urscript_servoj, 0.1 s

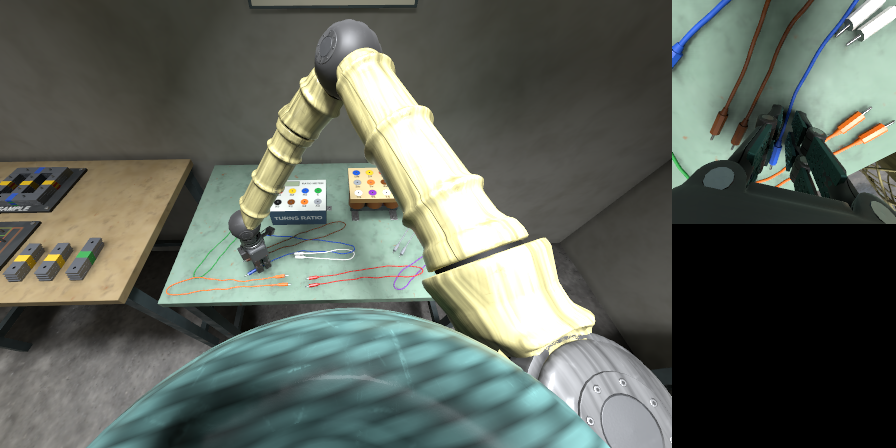R joints 107 -3 37 103 101 34 162, 596 118 19, -1 3 -100, -94 -35 0, 15. Torso joints 789. Base. Head -16 53. Camera 121 -21 810, 58 -17 -80, -28 -96 0
servoj([1.8603, -0.0512, 0.6517, 1.8017, 1.7548, 0.5890, 2.8253])
rq_move(220)
set_torso([0.789])
set_base([0.000, 0.000, 0.0000])
set_head([-0.2791, 0.9242])

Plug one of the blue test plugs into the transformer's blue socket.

servoj([1.8549, -0.0532, 0.6484, 1.7975, 1.7516, 0.5861, 2.8265])
rq_move(254)
set_base([0.000, 0.000, 0.0003])
set_head([-0.2780, 0.9240])
